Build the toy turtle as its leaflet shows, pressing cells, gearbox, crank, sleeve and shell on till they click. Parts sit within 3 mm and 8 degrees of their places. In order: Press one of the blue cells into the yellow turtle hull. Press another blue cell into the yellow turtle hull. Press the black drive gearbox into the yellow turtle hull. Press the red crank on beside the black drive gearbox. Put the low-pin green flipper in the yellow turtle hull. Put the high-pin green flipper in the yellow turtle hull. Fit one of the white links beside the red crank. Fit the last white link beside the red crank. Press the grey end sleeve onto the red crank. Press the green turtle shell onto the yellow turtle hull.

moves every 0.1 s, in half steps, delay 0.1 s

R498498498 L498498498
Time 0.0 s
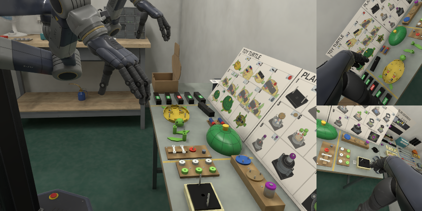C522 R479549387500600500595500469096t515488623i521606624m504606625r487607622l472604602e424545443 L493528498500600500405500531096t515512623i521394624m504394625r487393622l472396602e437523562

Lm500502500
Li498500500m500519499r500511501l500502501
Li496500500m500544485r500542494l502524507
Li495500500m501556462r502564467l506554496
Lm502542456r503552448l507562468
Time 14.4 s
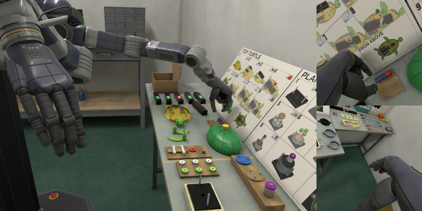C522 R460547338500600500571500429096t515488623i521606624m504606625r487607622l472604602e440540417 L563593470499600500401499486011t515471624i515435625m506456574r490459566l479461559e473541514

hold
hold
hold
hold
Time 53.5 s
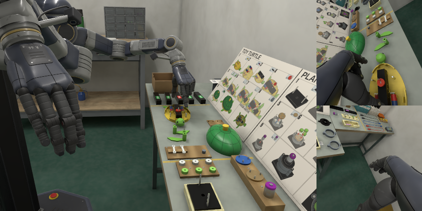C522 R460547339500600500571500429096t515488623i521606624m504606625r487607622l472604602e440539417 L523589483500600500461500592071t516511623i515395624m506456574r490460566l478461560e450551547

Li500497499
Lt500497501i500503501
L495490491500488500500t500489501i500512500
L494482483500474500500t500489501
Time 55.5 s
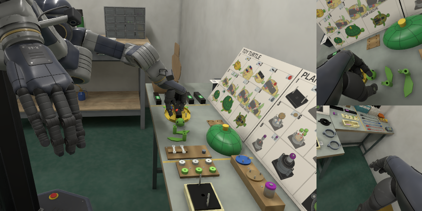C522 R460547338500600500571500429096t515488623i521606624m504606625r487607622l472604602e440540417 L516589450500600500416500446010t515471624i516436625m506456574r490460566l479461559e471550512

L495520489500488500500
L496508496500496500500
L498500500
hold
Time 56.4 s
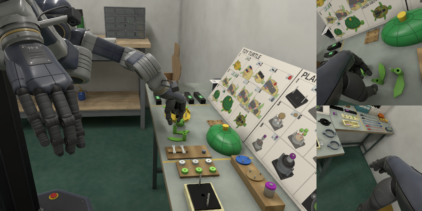C522 R460547338500600500571500429096t515488623i521606624m504606625r487607622l472604602e440539417 L516595447500600500421500439012t515472624i515434625m506456574r490460566l479461560e471553504

L500520500
L498508500
hold
L498498500t500497500i500502500
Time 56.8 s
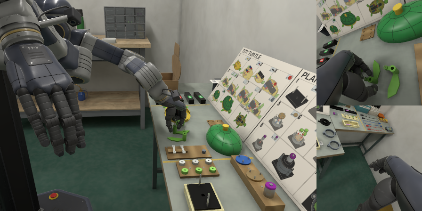C522 R460547338500600500571500429096t515488623i521606624m504606625r487607622l472604602e440539417 L517602446500600500421500438012t515472624i515434625m506456574r490460566l479461560e470556504

Lt500495500i500504500
hold
Lt500496500i500504500
Lt499496500i500504500
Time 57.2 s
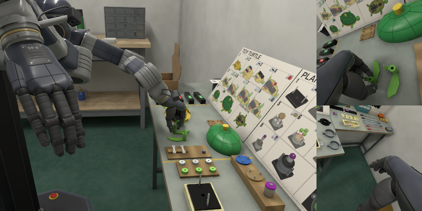C522 R460547338500600500571500429096t515488623i521606624m504606625r487607622l472604602e440539417 L517602446500600500421500438007t515469624i515437625m506456574r490460566l479461560e470556504

Li500504500
Lt500496500i501504500
Lt501497499i501503499
Lt501493498i501506498m500500497r500500497l500500498
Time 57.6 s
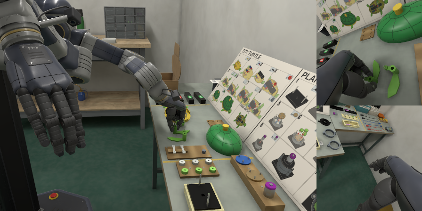C522 R460547338500600500571500429096t515488623i521606624m504606625r487607622l472604602e440539417 L517602446500600500421500438002t515466625i516440626m506456574r490460566l479461560e470556504

Ll501500497
Lt501492498i501507498m500500497r500500497
Lm500500497r500500497l501499497
Lt500493498m500500497r500500497
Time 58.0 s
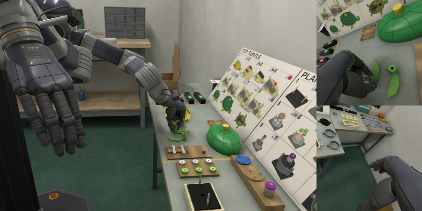C522 R460547338500600500571500429096t515488623i521606624m504606625r487607622l472604602e440539417 L517602446500600500421500438001t515465624i516441625m506456571r490460563l479461557e470556504

Lm500500497l500500498
Lm500500497r500500497l500500498
L498496500
L498478502m500500497r500499498l500499498e506484503
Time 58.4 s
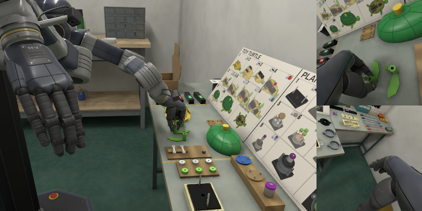C522 R460547338500600500571500429096t515488623i521606624m504606625r487607622l472604602e440539417 L517602446500600500421500438001t515464624i516441625m506456567r490460559l479460554e470556504

L501456506
L504434516
L509422529500502500500t501493498i501508498m500499499r500499499
L520440556500506500500e503468548
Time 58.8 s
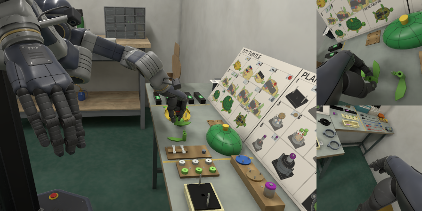C522 R460547338500600500571500429096t515488623i521606624m504606625r487607622l472604602e440539417 L517591449500600500421500438001t515464624i516441625m506456565r490459558l479459553e471552505

L531470581500510500500
L537490592500512500500
L539498592500510500500
L534512585500508500500e473504563
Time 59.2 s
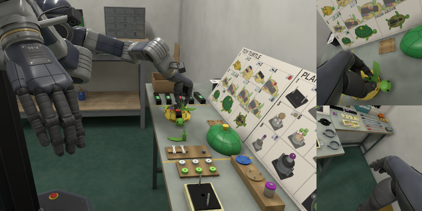C522 R460547338500600500571500429096t515488623i521606624m504606625r487607622l472604602e440539417 L523585463500600500417500444001t515464624i516441626m506455564r490458558l479459552e470548519

L528526573500508500500e472508556
L518534548e478514535
L509534525500502498500e486514516
L501520508e493510505
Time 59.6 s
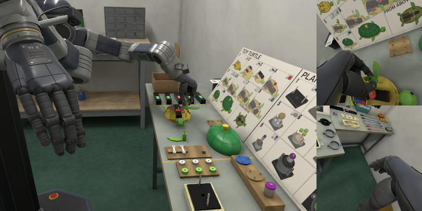C522 R460547339500600500571500429096t515488623i521606624m504606625r487607622l472604602e440540417 L530592479499600500414499448001t515464624i516441626m506455564r490458557l479459552e464550530

hold
hold
L498498500
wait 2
L498510500
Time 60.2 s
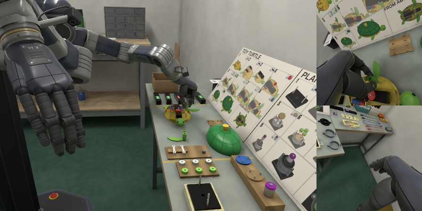C522 R460547339500600500571500429096t515488623i521606624m504606625r487607622l472604602e440539417 L530593480500600500414500448001t515464624i516441626m506455564r490458557l479459552e463551531

L498520500
L500516500
hold
L498500500
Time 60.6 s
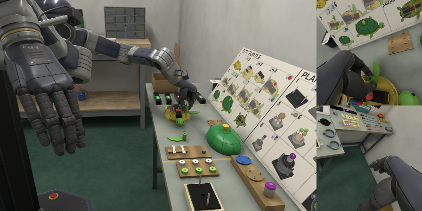C522 R460547339500600500571500429096t515488623i521606624m504606625r487607622l472604602e440540417 L531596480500600500414500448001t515464624i516441626m506455564r490458557l479459552e462553531

hold
hold
L496500500
L496500498
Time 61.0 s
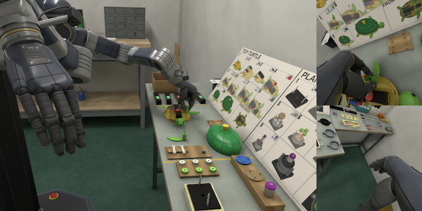C522 R460547339500600500571500429096t515488623i521606624m504606625r487607622l472604602e440539417 L531597481500600500414500448001t516464624i516441626m506455564r490458557l479459552e462553531

hold
L500500496
L500502498
L498508500
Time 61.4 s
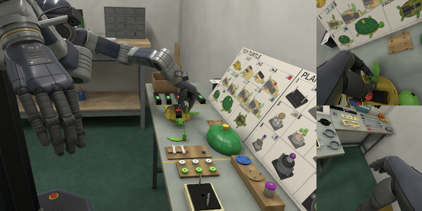C522 R460547339500600500571500429096t515488623i521606624m504606625r487607622l472604602e440539417 L530597480500600500414500448001t516464624i516441626m506455564r490458557l479459552e462553531

L498514500
L498518500
L498516500
L498510500
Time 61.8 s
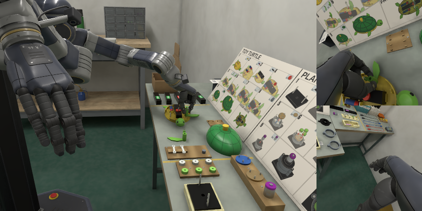C522 R460547339500600500571500429096t515488623i521606624m504606625r487607622l472604602e440539417 L531600480500600500414500448001t516464624i516441626m506455564r490458557l479459552e461554531

hold
hold
Lt501495498i500506498r500499500
L500500500t500498500i500502500r500499500
Lt500501500i500499500r500501500
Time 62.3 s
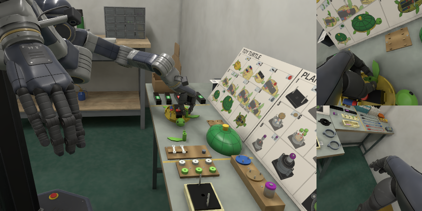C522 R460547339500600500571500429096t515488623i521606624m504606625r487607622l472604602e440539417 L531601480500600500414500448002t516465624i516441626m506455564r490458557l479459552e461555531

L498496500t500502500i500497500r500501500
L498482500t500503500i500496500
L498468500i500497500
L498462500t500502500e510478501
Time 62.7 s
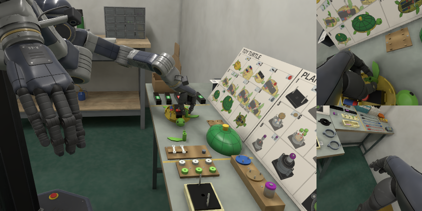C522 R460547339500600500571500429096t515488623i521606624m504606625r487607622l472604602e440540417 L531600481500600500414500448005t516467625i516439626m506455565r490459558l479459552e461555531

L498466500m500501503r500500502l500501502
L498478498r500502503l501502503
Lm500503505r500501506l500501505
L498498500i499501500m500502504
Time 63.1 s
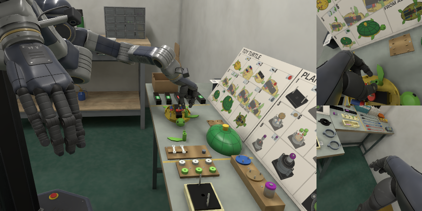C522 R460547339500600500571500429096t515488623i521606624m504606625r487607622l472604602e440540417 L531594481500600500414500448008t515469625i516437626m506456567r491459559l479460554e462551531

Lm500501504l500500503
Lr500500502
Lm500500502r500500502l500500502
L498488496500502500500t500503500i500497500m500499502
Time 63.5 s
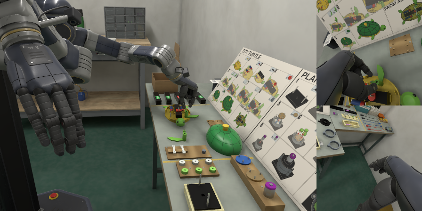C522 R460547339500600500571500429096t515488623i521606624m504606625r487607622l472604602e440540417 L531594481500600500414500448006t515469624i515437626m507458571r490460564l479461558e462551532

L497468492500504500500
L495464474500514500500
L492478449500534500500m500499501
L490490429500550500500e509490491
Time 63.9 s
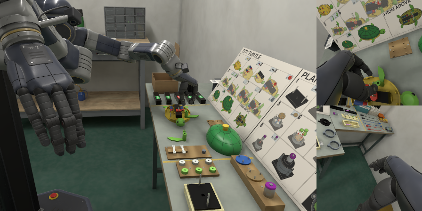C522 R460547339500600500571500429096t515488623i521606624m504606625r487607622l472604602e440539417 L531589478500600500412500453011t515472624i515435626m507457573r490460566l478461560e463549531

L487496421500556500500e509490489
L487498421500556500500e509494487
L489500421500556500500e510498483
L489500421500556500500e510498481
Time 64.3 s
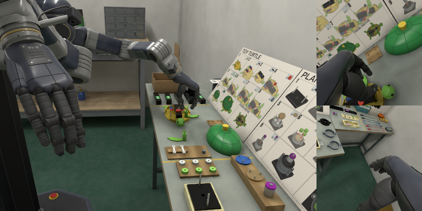C522 R460547338500600500571500429096t515488623i521606624m504606625r487607622l472604602e440539417 L529588462500600500400500491011t515472624i515434626m507456574r490460566l478461560e465548529

L489498421498556498500e511498477
L489498423498554498500e511498475
L490500427498552500500e513498472
L491508441498540500500
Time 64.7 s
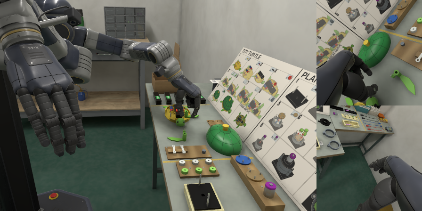C522 R460547338500600500571500429096t515488623i521606624m504606625r487607622l472604602e440539417 L527588447500600501404500527011t515472624i515434626m507456574r490460566l478461560e468547524

L494522462500524500500
L496522480500510500500
hold
L498502500
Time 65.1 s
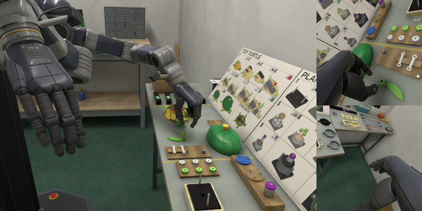C522 R460547338500600500571500429096t515488623i521606624m504606625r487607622l472604602e440540417 L526592435499600501414499551011t515472624i515434626m507456574r490460566l478461560e469548520

hold
hold
L498498500
L496502498
L491520495
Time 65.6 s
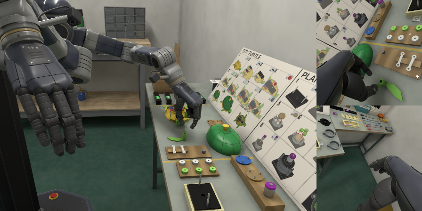C522 R460547338500600500571500429096t515488623i521606624m504606625r487607622l472604602e440540417 L526592435500600500414499551011t515472624i515434626m507456574r490460566l478461560e469549520

L487540489500502498500
L489544493
L494536497e496514496
L498518500
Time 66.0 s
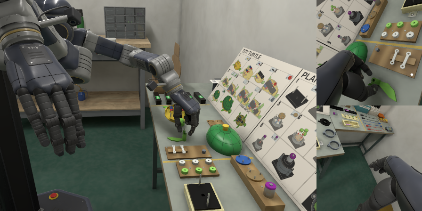C522 R460547338500600500571500429096t515488623i521606624m504606625r487607622l472604602e440540417 L524600434500600500414500552011t515472624i515434626m507456574r490460566l478461560e468553519

L498506500
hold
Lt500495500i501506500
Li501507500
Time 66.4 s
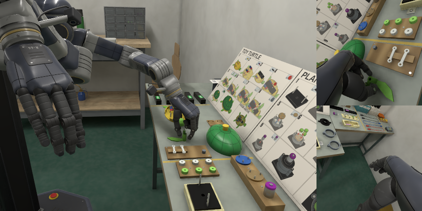C522 R460547338500600500571500429096t515488623i521606624m504606625r487607622l472604602e440540417 L524602434500600500414500552011t515472624i515434626m507456574r490460566l478461560e468553519

Lt500495500i501507500
Lt499495500i500507500
Li500507500
Lt500497499i500505498
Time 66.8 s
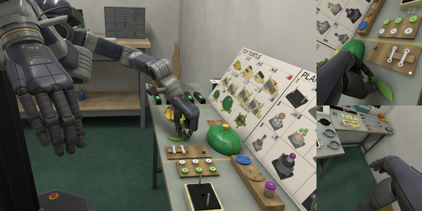C522 R460547338500600500571500429096t515488623i521606624m504606625r487607622l472604602e440540417 L524602434500600500414500552003t515467625i516441626m507456574r490460566l478461560e468553519

Lt501493497i501508496m500500497r500499498l501500498
Lt502492497r500500497
Lt502489497i502509497m500500497l501500497
Lm500500497r500500497
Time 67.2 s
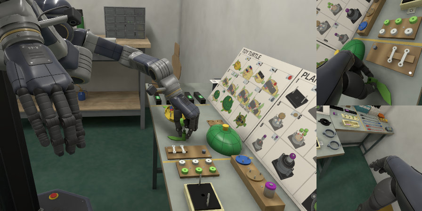C522 R460547338500600500571500429096t515488623i521606624m504606625r487607622l472604602e440540417 L524602434500600500414500552002t515467624i516443625m507456572r491459564l479461558e468553519

Lm500500497r500500497l500500498
Lt501491498i501510497m500500497l500500498
Lm500500497r499500497l500500498
L498494500
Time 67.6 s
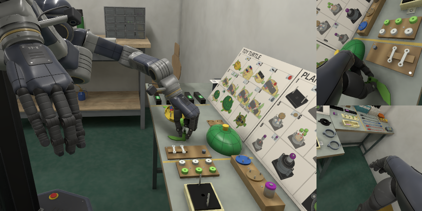C522 R460547338500600500571500429096t515488623i521606624m504606625r487607622l472604602e440540417 L524602434500600500414500552001t515466624i516443626m507456568r491460561l479461555e468553519

L496476502m500500497r500499498l500499498
L497454506
L494432517
L491422531500498500500m500499499r499499499l500499499e503462526
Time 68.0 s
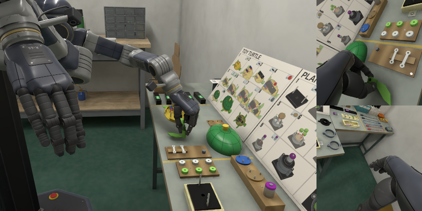C522 R460547338500600500571500429096t515488623i521606624m504606625r487607622l472604602e440540417 L524597435500600500414500552002t515466625i516443626m507456565r490459558l479460553e468551520

L487442560500494502500e489472548
L481470585500490502500e469496568
L477490597500488500500e456510573
L477498599500488500500e450512572
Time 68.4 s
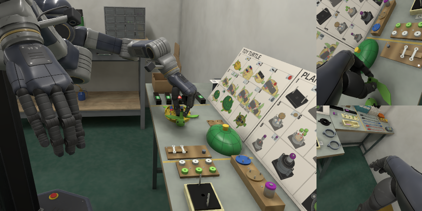C522 R460547338500600500571500429096t515488623i521606624m504606625r487607622l472604602e440540417 L522586447500600500412500548002t515466625i516443626m507455564r490458558l478459552e465547530

L477500599500488502500e445510569
L477502595500488502500e443512561
L480516587502490500500e441516551
L482530572502492500500e444520541
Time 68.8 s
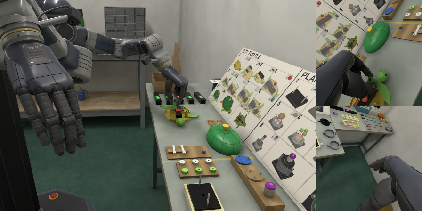C522 R460547339500600500571500430096t515488623i521606624m504606625r487607622l472604602e440539417 L517586469500600499408500539002t515466625i516443626m507455564r490458557l478459552e452550546

L489534546
L495532523
L497520506
hold
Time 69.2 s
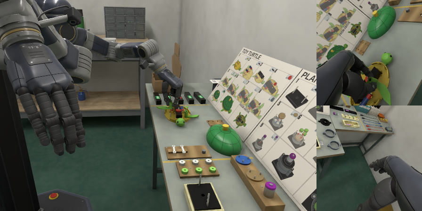C522 R460547339500600500571500429096t515488623i521606624m504606625r487607622l472604602e440539417 L514592479500600500407500536002t515466625i516443626m507455564r490458557l478459552e443554551

hold
hold
L500508498500502500500t502490497r500499500
L502518498
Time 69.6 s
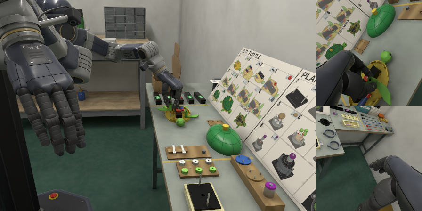C522 R460547339500600500571500429096t515488623i521606624m504606625r487607622l472604602e440539417 L514594480500600500407500536002t515466625i516443626m507455564r490458557l478459552e442554551

L502514498500502500500
L500504498
L498500500
hold
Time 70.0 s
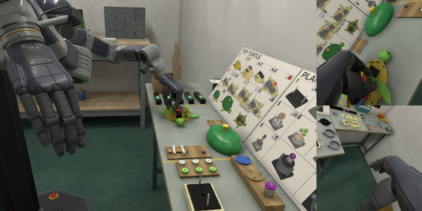C522 R460547339500600500571500429096t515488623i521606624m504606625r487607622l472604602e440539417 L515597480500600500407500538002t515466625i516443626m507455564r490458558l478459552e442556551

L496500500
hold
L496500498
L498500498
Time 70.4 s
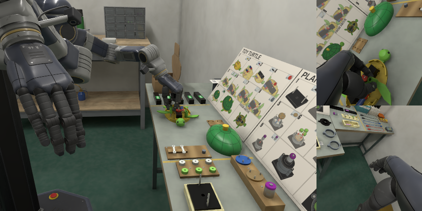C522 R460547339500600500571500429096t515488623i521606624m504606625r487607622l472604602e440539417 L515597480500600500407500538002t515466625i516443626m507455564r490458558l478459552e442556551

L500500498
L500502498
L498508498
L498516498
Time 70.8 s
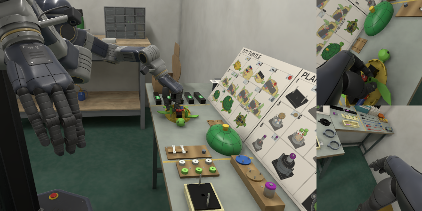C522 R460547339500600500571500429096t515488623i521606624m504606625r487607622l472604602e440539417 L515598480500600500407500538002t515466625i516443626m507455564r490458558l478459552e442556551

L498518500
L498516500
L498508500
L498502500
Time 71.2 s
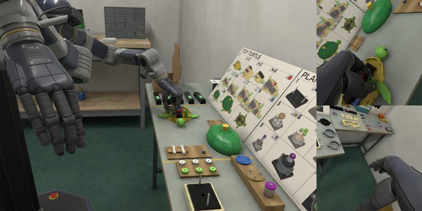C522 R460547339500600500571500429096t515488623i521606624m504606625r487607622l472604602e440539417 L515601480500600500407500538002t515466625i516443626m507455564r490458558l478459552e441558550

hold
hold
Lt502493498i501507498
L496498498t500498499i500502499
Lt500501500i500499500
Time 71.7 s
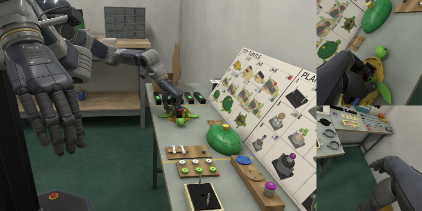C522 R460547339500600500571500429096t515488623i521606624m504606625r487607622l472604602e440539417 L515602480500600500407500538002t515466625i516443626m507455564r490458558l478459552e441559550

L496496500t500502500i500498500
L498482500t500503500i500497500
L498468500t500504500i499496500e511480505
L498462498i499496500e513478505
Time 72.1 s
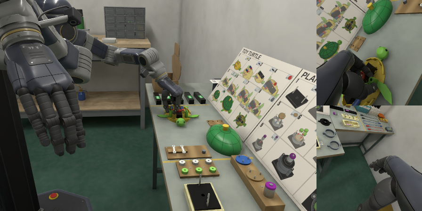C522 R460547339500600500571500429096t515488623i521606624m504606625r487607622l472604602e440539417 L515599480500600500407500538006t515469625i516440626m507455564r490458558l478459552e441558551

L498466498t500500499m500501505r500500503l500500502e510482503
L498480498t500499500m500500504r500500504l500500503
L498492498m499501507r500502506l501502505
Lt500499500m499501505l500501503
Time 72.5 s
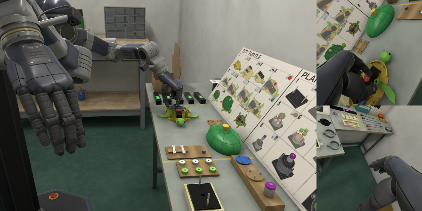C522 R460547339500600500571500429096t515488623i521606624m504606625r487607622l472604602e440539417 L515594480500600500407500538009t515470624i515436626m507456568r490458561l478459555e442554552

Lt500499500i500501499r500502503
L498494498t500503500i500497499m500500502r500500502l500500502
L499476492500498500500m500500502r500500502
L500462480500494500500
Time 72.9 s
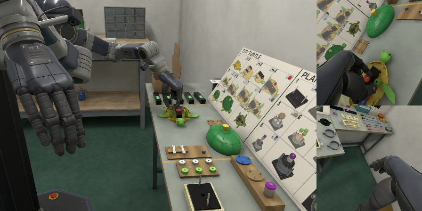C522 R460547339500600500571500429096t515488623i521606624m504606625r487607622l472604602e440539417 L515593480500600500407500537010t515471624i515436625m506457573r490460565l478460558e443554551

L504470447500486500500m500500501
L508486415500476500500e573488437
L510496396500468500500l501501501e583490414
L510498392502468498500e579492398
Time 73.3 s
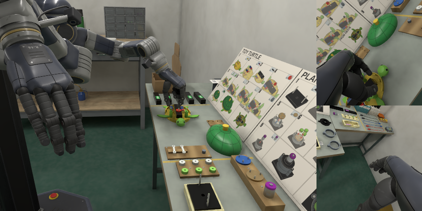C522 R460547339500600500571500429096t515488623i521606624m504606625r487607622l472604602e440540417 L516588469499600500404500528013t515473624i515434625m506457574r490460566l478460559e453551544

L510500392502468498500e570492389
L510500392500468500500e561488380
L510498392500468500500e548488376
L510500394500468498500e536486371
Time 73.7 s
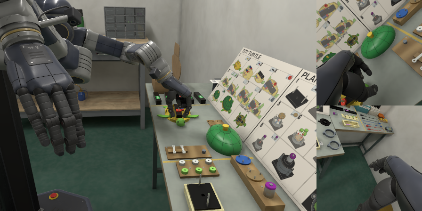C522 R460547339500600500571500429096t515488623i521606624m504606625r487607622l472604602e440539417 L520588443499600500400499500013t515473624i515434625m506457574r490460566l479461560e468549521

L509508398500470498500e522486377
L508514411500474498500
L503524439500484498500
L500530468500494500500
